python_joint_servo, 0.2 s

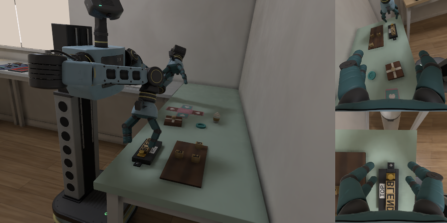R joints 111 64 -110 119 -100 103 47, 422 -337 81, 4 -41 -91, -100 -8 0, 69, tips 19 -43 131, 19 42 131, -19 42 131, -19 -42 131. L joints 35 36 -9 128 -86 91 -127, 396 81 208, 12 -82 -56, -97 3 -26, 112, tips 19 66 131, 19 -66 131, -19 -66 131, -19 66 131. Torso joints 578. Camera 680 -917 428, -27 90 -35, 95 31 8
right.servo_j([1.930, 1.122, -1.920, 2.085, -1.739, 1.794, 0.827])
right.gripper.move(0.069)
right.move_thumb(0.019, -0.043, 0.131)
right.move_index(0.019, 0.042, 0.131)
right.move_middle(-0.019, 0.042, 0.131)
right.move_ring(-0.019, -0.042, 0.131)
left.servo_j([0.606, 0.627, -0.163, 2.241, -1.498, 1.585, -2.210])
left.gripper.move(0.112)
left.move_thumb(0.019, 0.066, 0.131)
left.move_index(0.019, -0.066, 0.131)
left.move_middle(-0.019, -0.066, 0.131)
left.move_ring(-0.019, 0.066, 0.131)
torso.move(0.578)

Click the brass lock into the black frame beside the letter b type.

right.servo_j([2.027, 1.248, -1.860, 2.119, -1.691, 1.901, 0.712])
right.move_index(0.019, 0.043, 0.131)
right.move_middle(-0.019, 0.043, 0.131)
left.servo_j([0.606, 0.627, -0.163, 2.242, -1.498, 1.585, -2.209])
